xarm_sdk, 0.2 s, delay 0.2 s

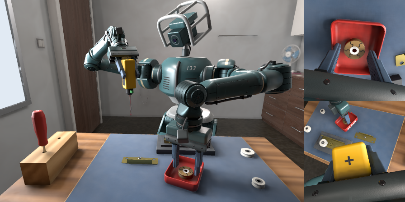R 435 -80 1073, 39 59 -71, 83 -56 -1, 42. L 551 177 840, 0 0 -100, -10 -99 0, 52. Base. Camera 966 289 1147, -85 -45 -27, -46 89 -1
right.set_servo_cartesian([435.1, -80.4, 1073.0, -179.0, -44.6, 55.3])
right.set_gripper_position(324)
left.set_servo_cartesian([551.4, 177.3, 840.5, 179.8, -0.1, -5.8])
left.set_gripper_position(403)
base.move(0.0, 0.0, 0.0)

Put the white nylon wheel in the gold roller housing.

right.set_servo_cartesian([434.6, -80.6, 1074.0, -179.1, -44.6, 55.3])
right.set_gripper_position(221)
left.set_servo_cartesian([531.0, 192.9, 866.8, 179.8, -0.1, -3.3])
left.set_gripper_position(496)
base.move(-0.1, 0.1, 0.0)
